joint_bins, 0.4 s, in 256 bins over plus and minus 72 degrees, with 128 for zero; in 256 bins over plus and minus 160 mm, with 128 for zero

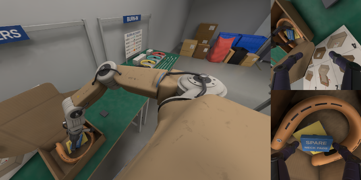R joints 85 4 -118 75 -42 -9 27, 463 -37 41, 25 25 -94, -70 71 0, 86, tips 0 -52 146, 0 51 147. L joints 103 13 -116 44 -63 38 9, 559 180 228, 10 -35 -93, 54 81 -25, 67, tips 0 42 146, 0 -42 147. Torso joints 576. Base. Head -57 42. Camera 65 -69 632, 40 -62 -68, -83 -55 0

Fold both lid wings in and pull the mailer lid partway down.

136 131 133 136 121 129 133 175 128 128 128 128 128 128 128 128 128 128 128 128 128 136 128 128 128 128 128 128 128 128 128 128 128 128
